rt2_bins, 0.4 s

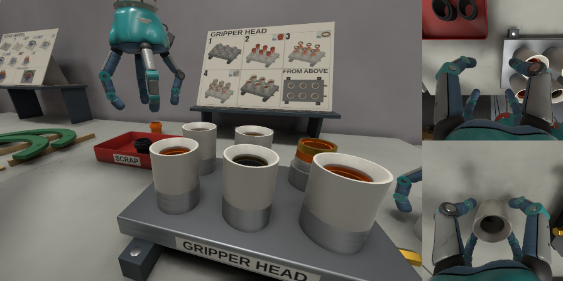R 474 -125 31, 1 0 -100, 45 89 1, 75, tips 0 -44 123, 44 0 123, 0 44 123, -44 0 123. L 337 306 180, 0 0 -100, 89 -46 0, 75, tips 0 44 123, 44 0 123, 0 -44 123, -44 0 123. Base. Head 34 21. Camera 154 52 217, 78 52 -35, 56 -83 0

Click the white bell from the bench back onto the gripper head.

0 128 128 128 128 128 128 150 128 138 128 118 128 128 128 118 128 138 128 128 128 128 128 128 128 128 102 128 128 128 128 128 128 128 128 128 128 128 128 128 128 128 128 128
